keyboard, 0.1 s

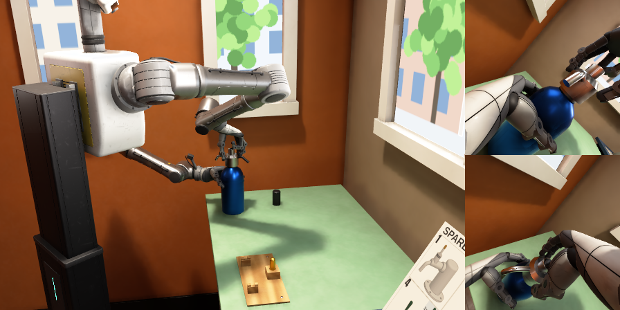R -21 556 1650, 0 100 0, 81 0 59, 63, tips 12 11 134, 26 91 135, 7 90 135, -11 44 70. L -21 670 1652, 63 17 -75, -77 0 -64, 90, tips 9 5 134, 25 -101 136, 6 -102 136, -12 -103 132. Base. Camera 1564, -1 32 95, 100 3 0

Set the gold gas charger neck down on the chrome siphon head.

R> r15 w1 x1 L> x15
